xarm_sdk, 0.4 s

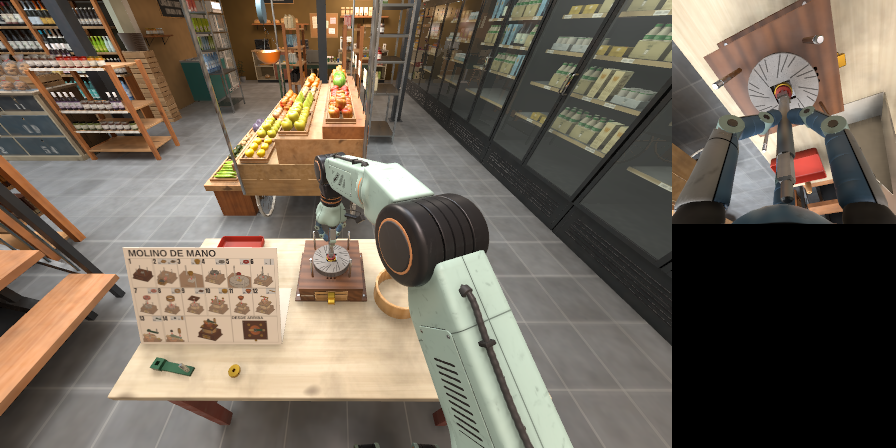R 575 225 198, -1 2 -100, -61 79 2, 9, tips 0 -11 145, 11 6 146, -11 7 145. Base. Head 0 41. Camera 60 210 717, 75 0 -66, 0 -100 0
arm.set_servo_cartesian([575.2, 225.4, 197.8, 178.9, 0.5, -142.1])
arm.set_gripper_position(52)
arm.move_thumb(0.0, -11.5, 144.8)
arm.move_index(11.0, 6.4, 145.5)
arm.move_middle(-11.0, 6.8, 145.5)
base.move(0.0, 0.0, 0.0)
head.move(-0.1, 41.4)

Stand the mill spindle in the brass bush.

arm.set_servo_cartesian([575.3, 224.6, 188.6, 178.9, 0.5, -142.1])
arm.set_gripper_position(86)
arm.move_thumb(0.0, 2.5, 136.8)
arm.move_index(-10.0, -4.6, 131.5)
arm.move_middle(10.1, -5.0, 131.5)
base.move(0.1, 0.2, 0.0)
